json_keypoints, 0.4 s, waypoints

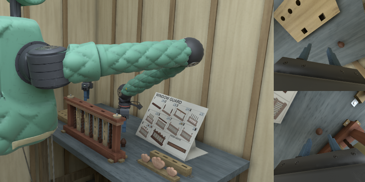R 630 25 111, 0 0 -100, -64 -77 0, 53. L 746 599 140, -1 0 -100, 73 68 -1, 53. Base. Camera -319 -1099 666, 66 72 -22, 74 -67 5
{"right": {"points": [630.1, 25.0, 231.3, 653.3, 53.0, 111.2, 606.6, -3.4, 111.4]}, "left": {"points": [747.0, 599.4, 259.9, 773.0, 623.9, 139.6, 719.7, 574.2, 140.1]}, "base": [0.0, 0.0, 0.000]}

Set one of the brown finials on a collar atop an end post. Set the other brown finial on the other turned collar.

{"right": {"points": [630.3, 25.5, 179.9, 653.8, 53.5, 59.9, 607.1, -2.9, 60.0]}, "left": {"points": [843.9, 682.3, 180.9, 862.3, 713.4, 60.9, 825.8, 650.4, 61.0]}}
